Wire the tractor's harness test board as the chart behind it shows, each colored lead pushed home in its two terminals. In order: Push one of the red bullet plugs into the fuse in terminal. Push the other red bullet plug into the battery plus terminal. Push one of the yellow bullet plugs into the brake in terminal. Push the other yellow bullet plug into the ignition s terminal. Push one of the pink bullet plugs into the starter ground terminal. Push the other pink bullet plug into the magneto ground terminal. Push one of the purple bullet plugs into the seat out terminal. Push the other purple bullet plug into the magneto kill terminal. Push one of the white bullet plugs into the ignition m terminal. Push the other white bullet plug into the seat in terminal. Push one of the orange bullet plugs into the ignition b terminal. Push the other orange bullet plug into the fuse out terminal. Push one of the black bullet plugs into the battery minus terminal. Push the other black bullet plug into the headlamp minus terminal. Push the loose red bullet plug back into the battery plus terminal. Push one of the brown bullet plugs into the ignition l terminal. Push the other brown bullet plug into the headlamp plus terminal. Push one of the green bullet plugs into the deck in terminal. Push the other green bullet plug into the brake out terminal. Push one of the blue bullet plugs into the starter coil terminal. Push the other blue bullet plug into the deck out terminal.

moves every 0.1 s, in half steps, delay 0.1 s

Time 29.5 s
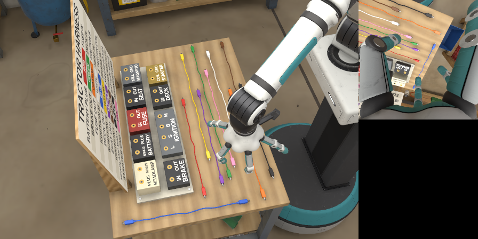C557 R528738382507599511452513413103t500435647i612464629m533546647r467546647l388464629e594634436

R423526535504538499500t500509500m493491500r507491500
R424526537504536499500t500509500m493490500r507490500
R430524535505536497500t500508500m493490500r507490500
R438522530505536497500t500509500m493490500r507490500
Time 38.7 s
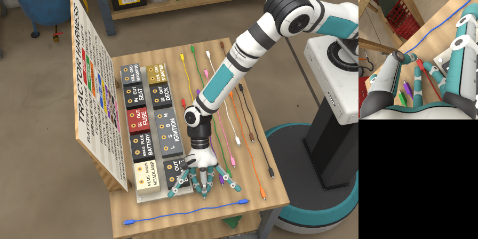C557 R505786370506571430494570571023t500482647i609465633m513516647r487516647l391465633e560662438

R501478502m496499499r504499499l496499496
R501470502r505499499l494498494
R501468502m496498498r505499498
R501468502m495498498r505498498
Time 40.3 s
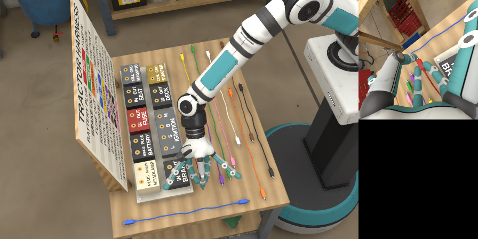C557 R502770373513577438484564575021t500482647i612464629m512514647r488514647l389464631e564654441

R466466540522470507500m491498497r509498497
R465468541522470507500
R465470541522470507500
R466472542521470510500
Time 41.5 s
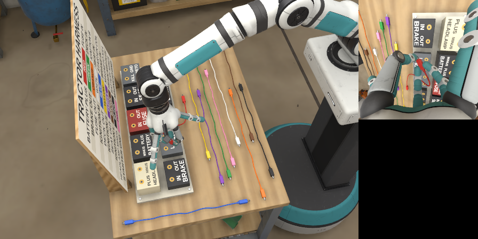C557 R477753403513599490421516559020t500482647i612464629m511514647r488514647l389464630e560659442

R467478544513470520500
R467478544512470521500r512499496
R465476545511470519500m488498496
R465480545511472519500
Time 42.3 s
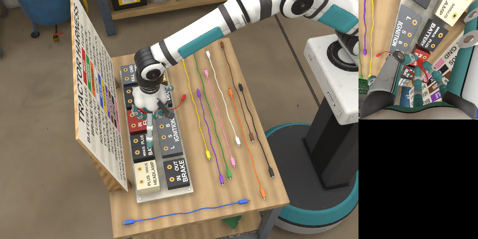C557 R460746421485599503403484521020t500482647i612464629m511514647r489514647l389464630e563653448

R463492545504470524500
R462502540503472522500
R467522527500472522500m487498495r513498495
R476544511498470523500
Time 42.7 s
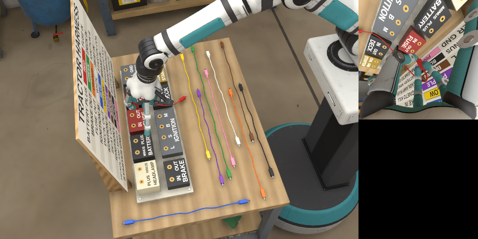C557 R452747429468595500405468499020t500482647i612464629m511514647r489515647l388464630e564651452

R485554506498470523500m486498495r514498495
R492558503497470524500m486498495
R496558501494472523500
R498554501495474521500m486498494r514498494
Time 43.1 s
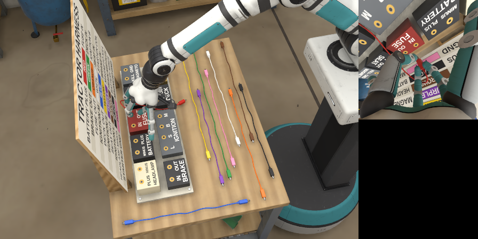C557 R448762429452587487416451477020t500482647i612464629m511514647r489514647l388464630e563652454

R499540503494478516500
R501522504496484512500
R503510505497492507500r515499494
hold
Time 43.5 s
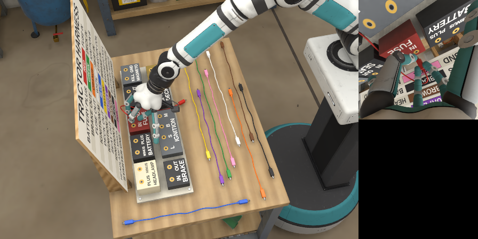C557 R448766429448583480422444470020t500482647i612464629m511514647r489514646l388464630e561653456

Rm485498495
R501498502
hold
R501498502m485498494
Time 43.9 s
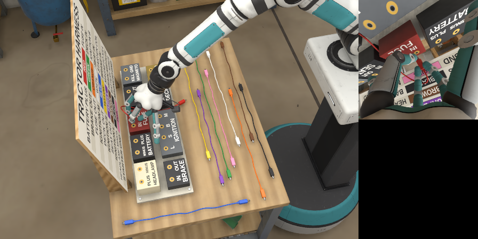C557 R448767429448583480423444470020t500482647i612464629m511514647r489514646l388464630e561653456

R501498502
R496506498m484498494r516498495
R492516496
R495516496
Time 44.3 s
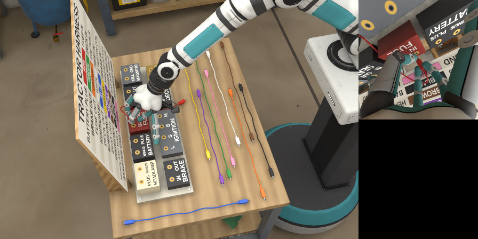C557 R447769428448583480422444470020t500482647i612464629m511514647r489514647l388464630e560655455

R500510500
R501504502
R502506503
R505506504r517498494
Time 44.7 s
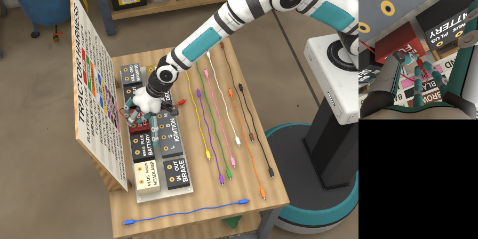C557 R446770428448583480423444471020t500482647i612464629m511515647r489515647l388464630e559656455

R508506504501500497500m484498493r517498493
R508502502504498488500m483497493
R506500501509498474500
R501500502513500469500
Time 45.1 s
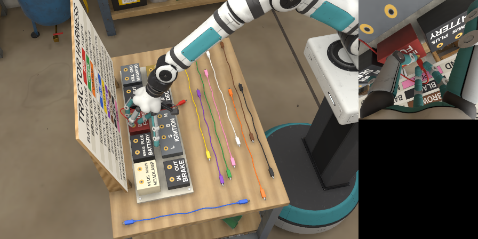C557 R447770428455588482418452468021t500482647i612464629m511516647r489516647l388464630e558657454

R502498503513500469500r517496493
R504496502512500468500m483496493
R504496502514500467500m482495493
R504498502514500467500r517495492
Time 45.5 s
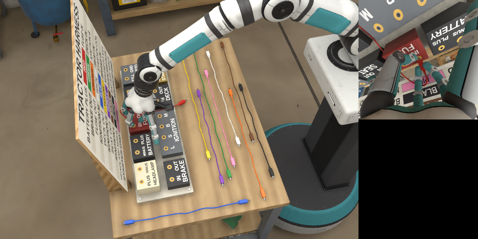C557 R447769428480598492409478464022t500482647i612464629m511516647r489516647l388463630e553666452

R504498502512500468500
R504500502508500480500m482494492
Rr517495492
R505502504501500497500r517494492
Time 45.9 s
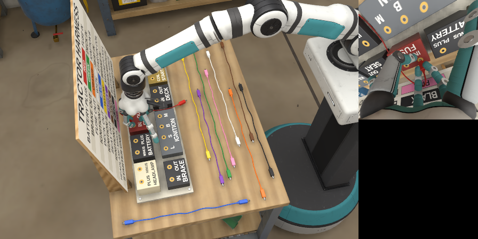C557 R448769428491600497407490464021t500482647i612464629m511515647r489515647l388463630e549675450

Rm482495491r518494492
hold
hold
hold
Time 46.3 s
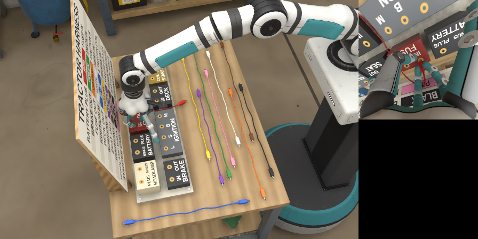C557 R448769428491600497407491464020t500482647i612464629m511514647r489515647l388463630e549675451

R504504502r518494491
R505506504r519494491
hold
R505506504
R505508504m482496492
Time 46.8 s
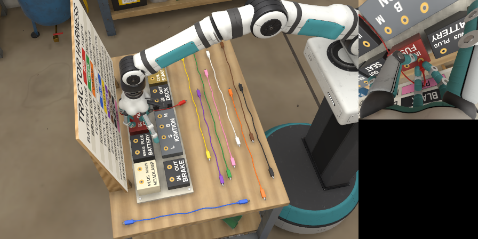C557 R448769429491600497407491464020t500482647i612464629m511514646r489515647l388463630e549675451

R508508504
R508508504
R505508504
R505508504m481496492r520494491
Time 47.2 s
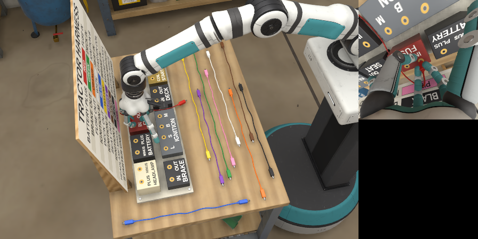C557 R448769429491600497407490464020t500482647i612464629m511514646r489515647l388463630e549675451

hold
hold
R505508504
Rm481497492
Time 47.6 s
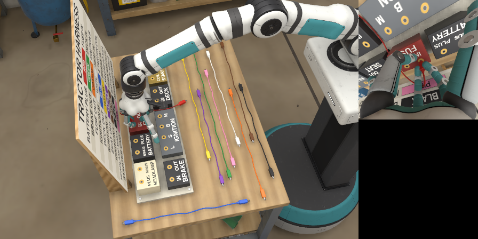C557 R448769429491600497407490464020t500482647i612464629m511514646r489514647l388463630e549675451

R506510506
R506512506r520494491
R505514504
R505514504
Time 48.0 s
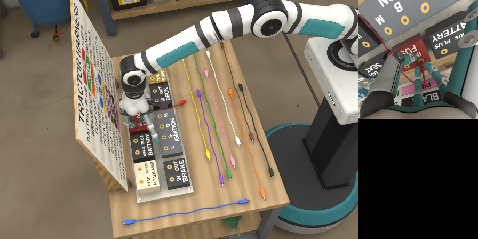C557 R448770429491600497407490464019t500482647i612464629m511514646r489514646l388463630e549675451

R508516504m480497492
R508516504r520495491
hold
R505516504m480498492
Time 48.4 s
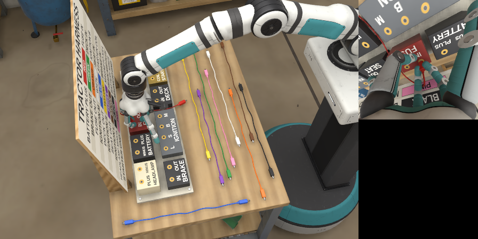C557 R448770429490599497407490464019t500482647i612464629m511513646r489514646l388463630e549675451

R508516504m480498493
R508516504
Rm479499493
Rr520496492
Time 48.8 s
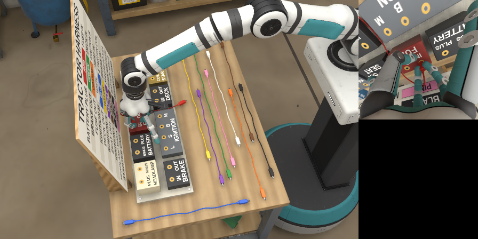C557 R448771429491600497407490464019t500482647i612464629m511514647r489514646l388463630e549675451

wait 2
R505502504
R505494504r521496491
R505492504m478498492
R504492502
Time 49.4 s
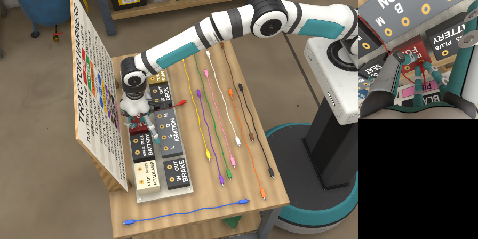C557 R448770429492600497407491464021t500482647i612464629m511515648r489515647l388463630e549675451

R502492503m478497491r521494490
Rm478496490
hold
Rm478496489r521493489
R505494504t500499500r521494489
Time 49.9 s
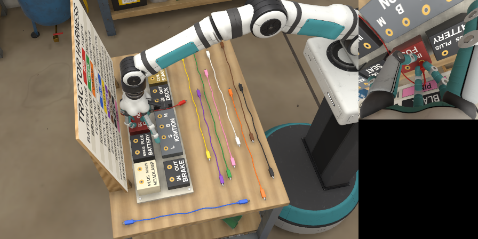C557 R449770429492600497407492464021t500482647i612464629m511516648r489516648l388463630e549675451

R509500506t500495500m481499489r518497489
R514506507t500492500m483503490r516500490
R516506509t500490500m486506490r513503490
R516504509t500489500m490508491r509506491
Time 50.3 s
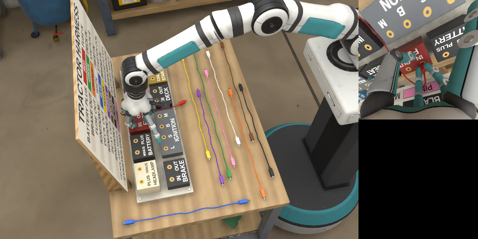C557 R450771430491600497407491464033t500475647i612464629m512522646r489522646l388463630e550673451

R513502508t500489500m493509493r506507493
R510500508t500490500m494510494r505508494
R509498506m494509496r504507496
R509498506m495506498r502505498
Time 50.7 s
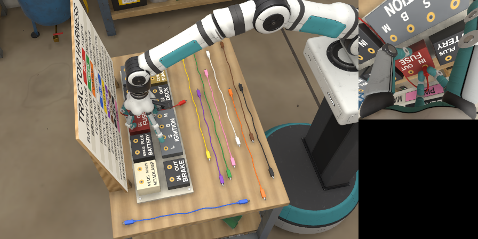C557 R452772431492600497407492464056t500463647i612464629m513534641r488533642l388463630e550671451

R509496506m497504500r501502500
R509496506m498501501r500500501
R509498506m499500502r499499502
R509500506m500498502r498498502
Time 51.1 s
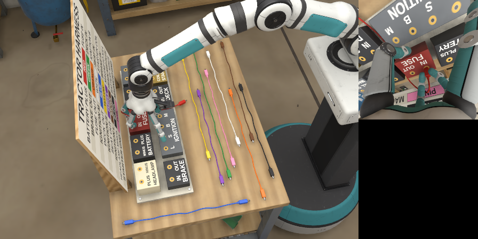C557 R454772431492600497407491464062t500462647i612464629m513538643r487536643l388463630e551669452

R508502504m501497502r497497502
Rm502496502r493496503
R504500502m502496502r493496503
Rm507495502
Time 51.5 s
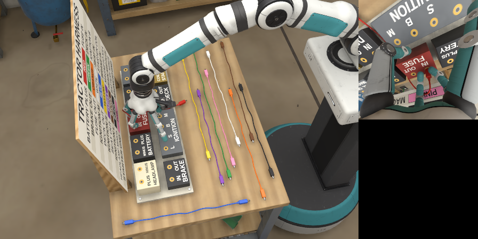C557 R455772432492600497407491464060t500462647i612464629m516534646r479531646l388463630e552669452

R504494502r497499501
R505488504m505497500
R505476504
R504470502
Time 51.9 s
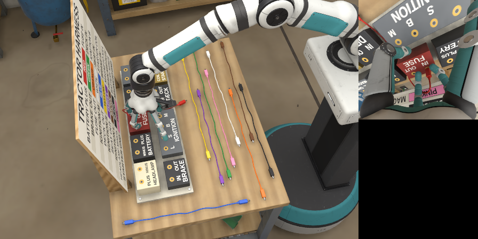C557 R455770432492600497407491464060t500462647i612464629m522530647r478531647l388463630e552667452

R504478502
hold
hold
hold
R501476502502498499500t500503500m498497500r503496500l499500499
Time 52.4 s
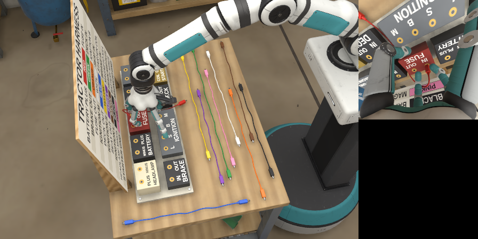C557 R455768432492600497407491464060t500462647i612464629m522530647r478531647l388463630e553666452

R504452502t500507500m497496500r503495500
R510430508504496499500t500505500r504495500
R517420515504496499500t500505500m497496500r504495500
R529426529504496499500t500505500m497496500r503496500
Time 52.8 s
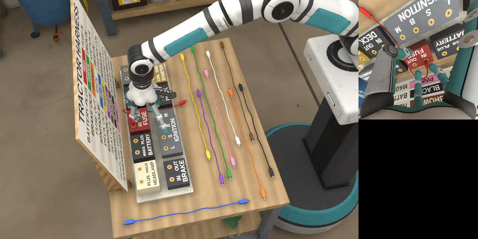C557 R456756433492600499408493461050t500467647i612464629m519527647r481526647l389464631e557659453

R545448545504496499500t500501500m500499500r501499499
R556484554503496498500t500508497i498500502m496494498r505493497l499500499
R560516556503496498500t500501500i501500500m499499500r501499500l498499498
R557540556506496498500t500504499i500500501m497497499r502497499
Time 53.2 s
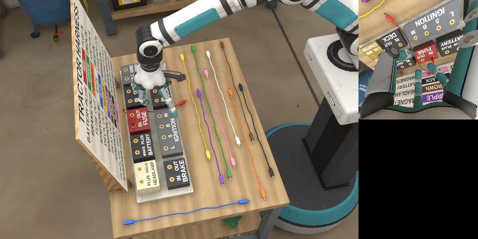C557 R468750444493600502409495458037t500474645i612464630m516522646r485521645l390464632e566648457

R555550552t500509497i496501504m495493497r505493497l501500500
R554554551504496499500t500499501i500499500m500500501r499501501l498499498
R552556549504496499500i501499499
R552560545504496499500m503504502r496505502
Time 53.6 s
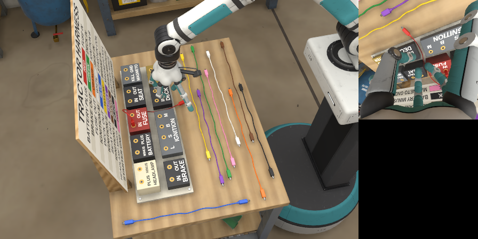C557 R478760454493600505411496456031t500477645i611464631m514520645r486519645l391464632e569644461

R547562541506496498500i501500499
R540560534l499500499
R531554525504496499500
R521538517504496499500
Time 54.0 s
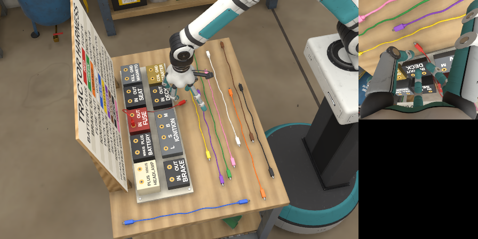C557 R488775462494599509412499453040t500472647i612463630m516523647r483523646l388463630e568645463

R513524508504496499500
R507512503
hold
Rl498499498
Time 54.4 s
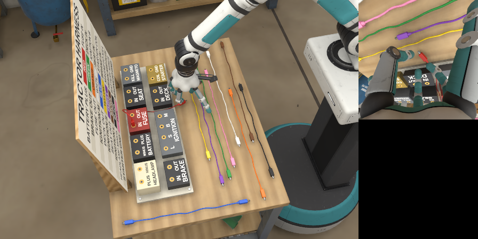C557 R490779463494599511413500451040t500472647i612463629m516523647r483523646l389464631e567646462

R502498503
hold
Rl499500499
R501498502500502500500
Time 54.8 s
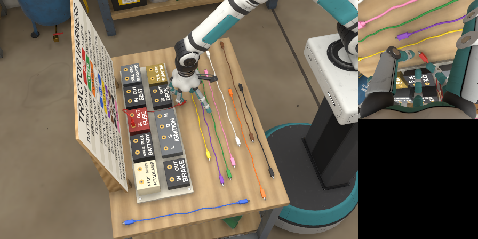C557 R490779463494599511413500451040t500472647i613463629m516523647r483523646l387463629e567646463

R500498500498506494500
R499500498498512489500
R499502498498516487500l498499498
R500502500497516485500
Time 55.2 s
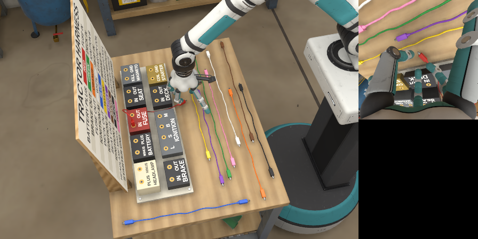C557 R490779463502600510409506458040t500472647i613463629m516523647r483523646l389464631e564649462

R501500502495516486500
R501500502495516486500l499500499
R501502502497514488500
R501502502496512491500
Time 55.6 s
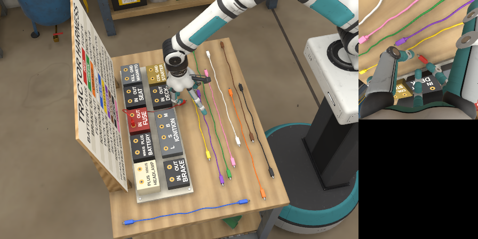C557 R490780463513599506406514469040t500472647i613463629m516523647r483523646l388463630e561653463

R504502502
hold
R501498502
hold
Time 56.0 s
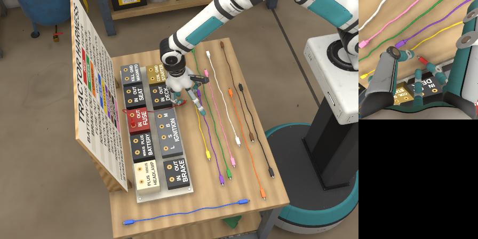C557 R490780463515599505405516472040t500472647i613463629m516523647r483523646l389464631e560654464

hold
R506502501
R510508500502498499500
R509516499
R504524499
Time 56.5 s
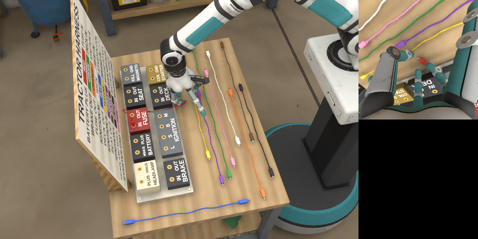C557 R491782463516599506406517471040t500472647i613463629m516523647r483523646l389464631e559655464

R503526501
R503524501
R501516502
R501508502
